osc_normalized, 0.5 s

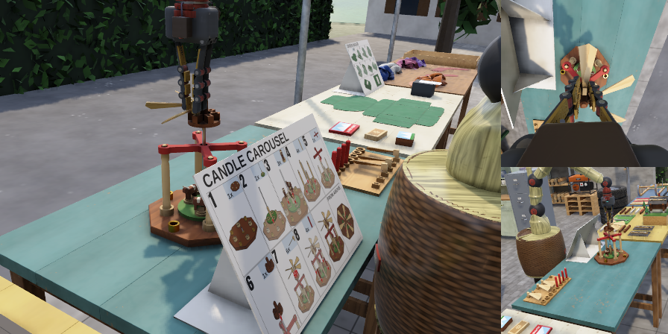R 598 -90 290, -1 -1 -100, 97 -23 -1, 18. Base. Camera 352 740 500, 13 -92 -38, -99 -16 5

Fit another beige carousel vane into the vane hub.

[-0.079, -0.070, 0.216, -0.001, 0.005, -0.097, 0.73, 0.000, 0.000, 0.000]
